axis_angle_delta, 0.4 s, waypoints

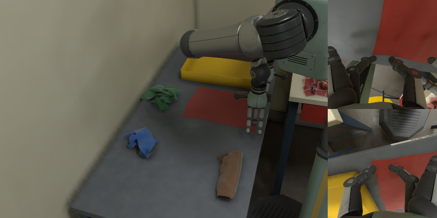R 278 -226 46, 1 2 -100, -16 99 2, 28, tips 0 -24 145, 23 103 129, 0 22 146, -23 101 131. L 228 -40 43, 0 2 -100, 40 -92 -2, 28, tips 0 24 145, 23 -101 130, 0 -22 146, -23 -102 129. Base. Camera -214 1048 998, 52 -60 -61, -79 -61 -7

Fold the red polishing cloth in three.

right position: 0.4 -0.3 -2.8; rotation: -0.45 0.58 0.68 0.7; gripper: 2.8; thumb: 0.0 0.0 0.0; index: 0.0 0.0 0.0; middle: 0.0 0.1 0.0; ring: 0.0 0.2 -0.2
left position: 0.0 0.0 -2.5; gripper: 2.8; thumb: 0.0 0.0 -0.1; index: 0.0 -0.2 -0.2; middle: 0.0 0.0 0.0; ring: 0.0 0.0 0.0
base: 0.0 0.0 0.0
